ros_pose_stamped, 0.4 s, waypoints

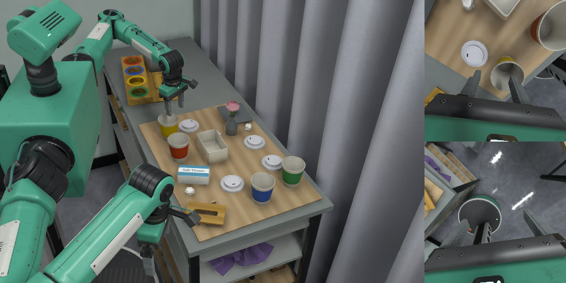R 356 -372 259, -1 0 -100, -23 -97 0, 110. L 371 381 136, 2 4 -100, -67 -75 -4, 56. Base. Camera 450 -998 1080, 4 78 -63, 100 -4 1
right_pose: {position: {x: 0.3558, y: -0.3725, z: 0.2593}, orientation: {x: 0.993, y: -0.116, z: -0.005, w: 0.001}}
right_gripper: {position: 0.1100}
left_pose: {position: {x: 0.3708, y: 0.3806, z: 0.1358}, orientation: {x: -0.934, y: 0.356, z: 0.000, w: 0.023}}
left_gripper: {position: 0.0563}
base: {forward: 0.0000, left: 0.0000, turn_left: 0.000}

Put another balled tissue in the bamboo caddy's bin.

right_pose: {position: {x: 0.3558, y: -0.3730, z: 0.2591}, orientation: {x: 0.993, y: -0.116, z: -0.005, w: 0.001}}
left_pose: {position: {x: 0.3961, y: 0.2300, z: 0.1334}, orientation: {x: -0.884, y: 0.468, z: -0.002, w: 0.010}}
